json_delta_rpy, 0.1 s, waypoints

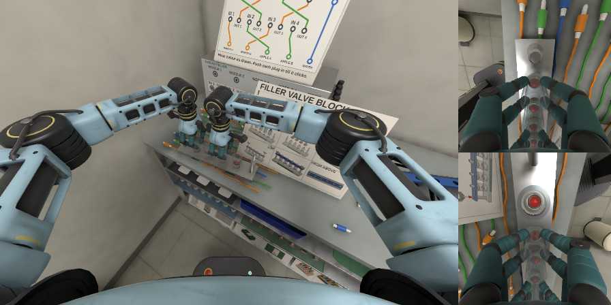R 501 27 76, 0 0 -100, -90 43 0, 16, tips 19 -16 130, 19 16 130, -19 16 130, -19 -16 130. L 554 138 75, 0 0 -100, 90 -43 0, 16, tips 19 16 130, 19 -16 130, -19 -16 131, -19 17 130. Base. Head 0 52. Camera 130 1 553, 61 0 -79, 0 -100 0

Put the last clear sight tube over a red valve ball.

{"right": {"position": {"x": -0.6, "y": 0.4, "z": -10.0}, "rotation": {"roll": -0.3, "pitch": -0.4, "yaw": 0.0}, "grip": 0.01, "thumb": {"thumb_x": 0.0, "thumb_y": 5.2, "thumb_z": -1.3}, "index": {"index_x": 1.0, "index_y": -8.4, "index_z": -3.1}, "middle": {"middle_x": 1.0, "middle_y": -8.4, "middle_z": -3.1}, "ring": {"ring_x": 1.0, "ring_y": 9.3, "ring_z": -2.9}}, "left": {"position": {"x": 0.1, "y": 1.0, "z": -10.2}, "rotation": {"roll": 0.1, "pitch": -0.2, "yaw": 0.3}, "grip": 0.01, "thumb": {"thumb_x": -0.4, "thumb_y": -5.1, "thumb_z": -1.8}, "index": {"index_x": 1.0, "index_y": 8.4, "index_z": -2.2}, "middle": {"middle_x": 1.0, "middle_y": 9.4, "middle_z": -3.3}, "ring": {"ring_x": 1.0, "ring_y": -9.3, "ring_z": -3.2}}, "base": {"forward": 0.0, "left": 0.6, "turn_left": 0.0}, "head": {"pan": 0.1, "tilt": -0.3}}
